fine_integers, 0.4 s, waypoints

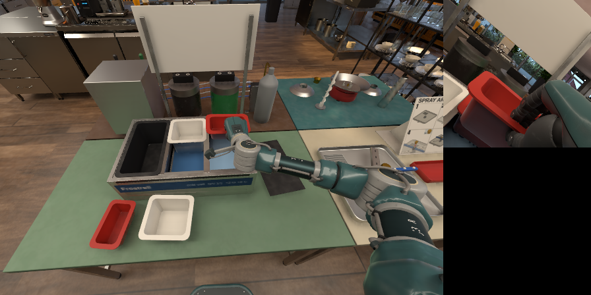R 628 -46 264, 58 6 -81, 80 10 59, 0, tips 16 38 123, 22 53 125, 4 53 124, -12 52 121, -28 55 109. Base. Head -2 49. Camera 133 -5 741, 66 -2 -75, -3 -100 0
62818,-4638,26446,17550,19803,6264,0,1564,3847,12349,2174,5281,12521,399,5291,12386,-1201,5247,12093,-2756,5462,10863,0,0,0,-286,8502

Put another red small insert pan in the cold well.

63462,-4626,26556,17810,19403,6214,60,1564,4759,12044,2023,4564,12233,411,5103,12303,-1178,5077,12015,-2755,5427,10853,-7,4,-2,-287,8502
